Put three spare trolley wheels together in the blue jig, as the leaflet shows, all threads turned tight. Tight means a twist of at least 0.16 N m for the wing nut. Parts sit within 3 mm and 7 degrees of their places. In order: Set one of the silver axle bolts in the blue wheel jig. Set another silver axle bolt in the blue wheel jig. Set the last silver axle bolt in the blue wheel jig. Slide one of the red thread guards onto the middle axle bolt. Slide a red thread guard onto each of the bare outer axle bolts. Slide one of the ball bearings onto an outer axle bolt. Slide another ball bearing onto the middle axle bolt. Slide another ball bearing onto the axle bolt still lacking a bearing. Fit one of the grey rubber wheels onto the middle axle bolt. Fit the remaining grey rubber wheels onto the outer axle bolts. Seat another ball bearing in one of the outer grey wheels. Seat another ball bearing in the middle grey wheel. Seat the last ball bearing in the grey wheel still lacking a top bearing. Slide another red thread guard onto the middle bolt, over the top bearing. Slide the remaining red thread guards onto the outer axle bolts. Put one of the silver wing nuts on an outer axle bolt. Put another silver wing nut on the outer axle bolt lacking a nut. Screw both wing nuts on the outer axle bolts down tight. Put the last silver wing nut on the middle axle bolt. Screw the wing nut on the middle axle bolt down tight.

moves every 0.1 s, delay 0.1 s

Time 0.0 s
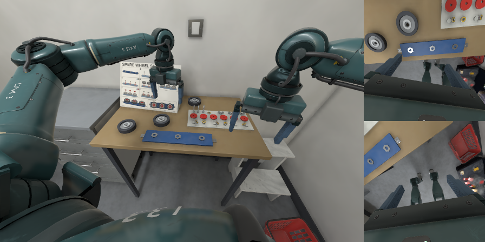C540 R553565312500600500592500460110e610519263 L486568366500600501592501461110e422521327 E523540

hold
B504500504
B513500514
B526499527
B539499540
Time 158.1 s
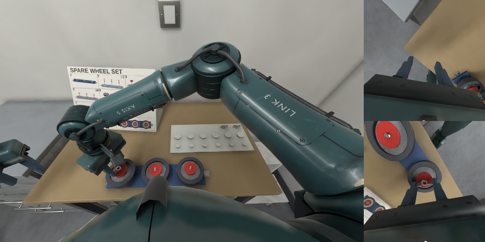C545 R447601297500600500463500407038e517525311 L383597288500600500584500554055e367539214 E490545

R500500500500500500500
hold
hold
hold
R500500500500500500510
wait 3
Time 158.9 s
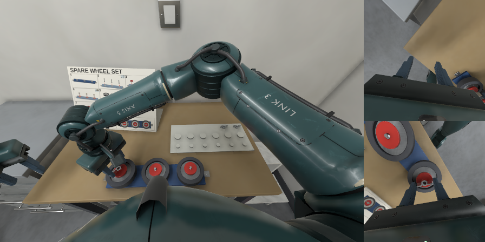C545 R447601297500600500463500407047e517524311 L383597288500600500584500554055e367539214 E490545

hold
R503494502500499500500
R507488504
R521487512500503500500
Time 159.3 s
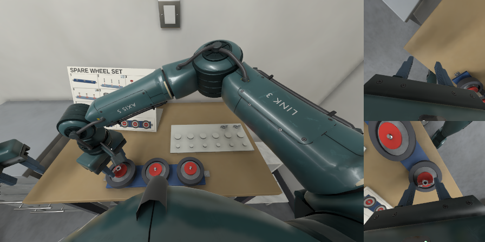C545 R448599298500600500463501407048e518524311 L383597288500600500584500554055e367539214 E490545

R536490520500506500500
R549494528500509500500
R555498531499512500500
R557500532499515499500
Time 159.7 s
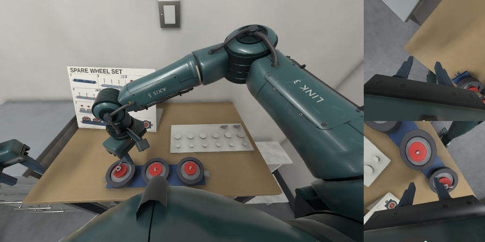C545 R465595307500600500453500412048e533519316 L383597288500600500584500554055e367539214 E490545

R558501532500517499500
R557500531500517500500
R557500532500518500500e554495497
R557500533500519499500
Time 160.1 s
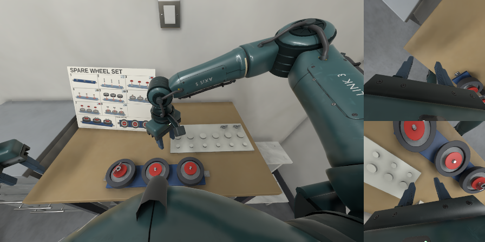C545 R490596321499600500433499426048e559517320 L383597288500600500584500554055e367539214 E490545

R557500533500519499500
R557500532500519499500
R557500532500519499500
R557500533500519499500
